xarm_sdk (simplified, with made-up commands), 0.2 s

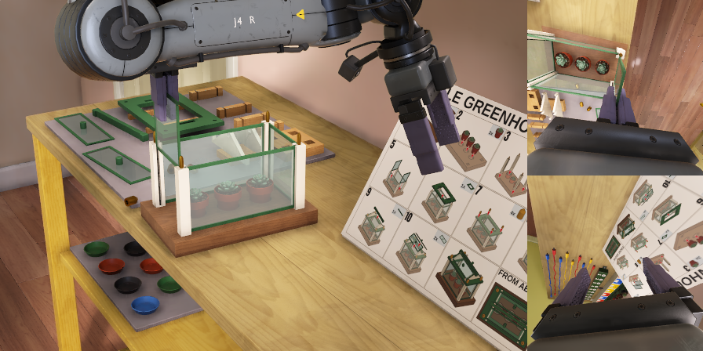R 406 -304 261, 32 -22 -92, 56 83 0, 94. L 79 21 220, 0 0 -100, -96 -27 0, 7. Base. Camera -17 -1251 688, 18 89 -42, 98 -20 0
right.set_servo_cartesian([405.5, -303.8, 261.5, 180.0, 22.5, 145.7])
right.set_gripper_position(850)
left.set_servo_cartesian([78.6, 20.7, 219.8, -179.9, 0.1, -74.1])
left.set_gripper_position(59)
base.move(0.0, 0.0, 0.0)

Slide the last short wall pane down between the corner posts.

left.set_servo_cartesian([78.7, 20.2, 215.4, -179.9, 0.1, -74.1])
left.set_gripper_position(0)
